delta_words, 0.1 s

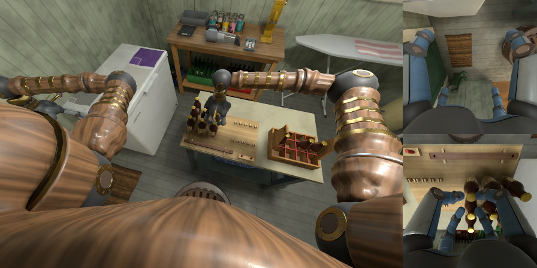R 86 669 446, 1 100 -1, -50 1 87, 42, tips 0 -31 179, 31 0 179, 0 31 179, -31 0 179. L -737 644 379, 0 100 -1, 90 0 44, 195, tips 0 110 179, 110 0 179, 0 -110 179, -110 0 179. Base. Camera 879, 0 89 46, 100 0 0

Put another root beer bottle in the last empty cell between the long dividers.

R left 5 down 16 away 1 tipleft 1 close 1t500500500i500500500m500501499r500500500 L right 1 up 1 tipaway 0 B500500500
